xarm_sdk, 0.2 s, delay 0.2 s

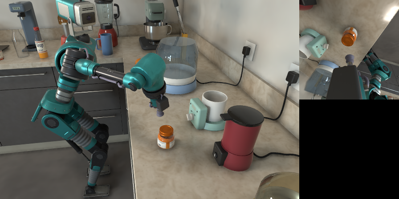R 385 -606 141, 21 20 -96, -88 -40 -27, 40. Camera 276 -1153 530, 12 85 -51, 99 -14 -1
arm.set_servo_cartesian([385.5, -606.3, 140.9, -164.0, 5.4, -64.1])
arm.set_gripper_position(850)

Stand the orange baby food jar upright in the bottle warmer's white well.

arm.set_servo_cartesian([400.1, -613.1, 110.5, -162.9, 6.1, -67.9])
